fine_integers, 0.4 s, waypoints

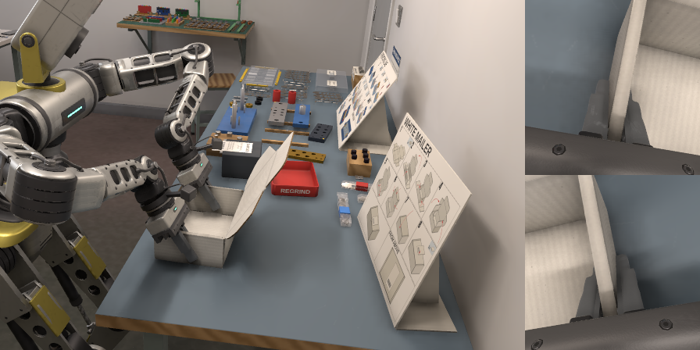R 428 -160 26, 55 -1 -84, -3 -100 0, 9. L 432 65 29, 55 -1 -83, -2 -100 0, 9. Base. Camera 654 -1108 677, -8 90 -43, 99 12 7
42793,-16040,2606,30058,-391,8942,909,43224,6489,2932,30010,-340,9050,887,0,0,0

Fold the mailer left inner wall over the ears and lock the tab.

42875,-16176,1904,29997,-295,9189,0,43401,6438,1156,29911,-456,9218,794,-5,-4,-2
